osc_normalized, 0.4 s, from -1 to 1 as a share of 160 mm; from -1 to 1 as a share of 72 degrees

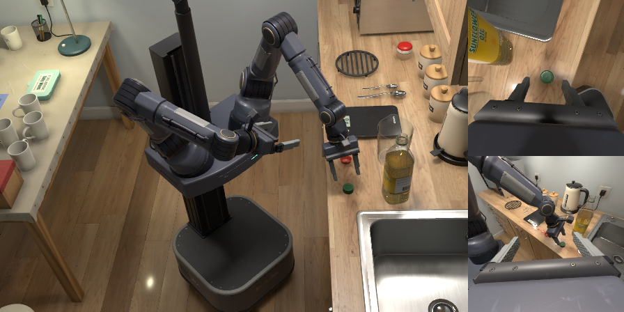R 445 -31 323, 3 91 -42, 100 -2 4, 110. L 537 160 69, 37 -10 -92, -53 -84 -13, 66. Camera 1382 -847 1479, -59 40 -70, 65 76 -11

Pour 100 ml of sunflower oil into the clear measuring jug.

[0.000, 0.000, 0.000, 0.000, 0.000, 0.000, -1.00, 0.043, -0.007, -0.108, 0.038, 0.156, 0.000, -0.20]
